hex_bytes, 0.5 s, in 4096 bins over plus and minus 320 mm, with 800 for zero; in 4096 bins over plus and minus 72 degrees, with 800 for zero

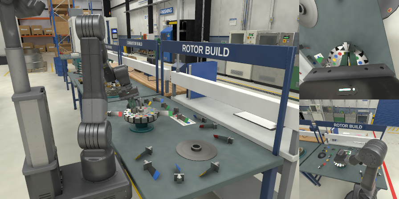R -102 422 1195, 26 97 1, -96 26 -4, 5. Base. Camera 593, -1 29 96, 100 3 0

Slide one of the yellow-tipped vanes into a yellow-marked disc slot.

4E49637B47FA69C287FF6800800800
